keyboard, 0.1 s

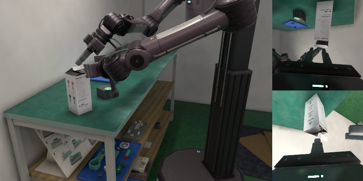R -230 257 939, -68 70 -21, 29 0 -96, 0. L -165 262 864, -52 26 81, -84 0 -54, 30. Base. Camera 473, 0 38 93, 100 0 0

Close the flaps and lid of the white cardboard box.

R> d2 f6 s2 L> d2 r1 s2
